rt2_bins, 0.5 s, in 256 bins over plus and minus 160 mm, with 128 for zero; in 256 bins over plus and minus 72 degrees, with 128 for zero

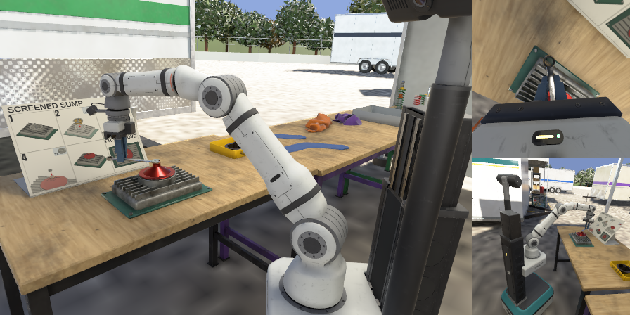R 644 -263 121, -1 1 -100, -1 -100 -1, 12. Base. Camera 213 685 461, 7 -94 -32, -100 -8 3

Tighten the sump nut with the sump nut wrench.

0 121 101 128 128 128 97 255 128 128 128
